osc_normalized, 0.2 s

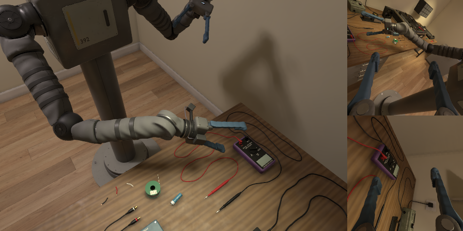R 688 166 139, 55 75 -37, 22 30 93, 124. L 299 315 330, 47 -82 -33, -71 -57 41, 124. Camera 924 -290 798, -51 42 -75, 64 77 -1

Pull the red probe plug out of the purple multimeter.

[0.000, 0.000, 0.000, 0.000, 0.000, 0.000, -1.00, 0.129, -0.022, -0.061, 0.049, 0.014, 0.055, -0.71]
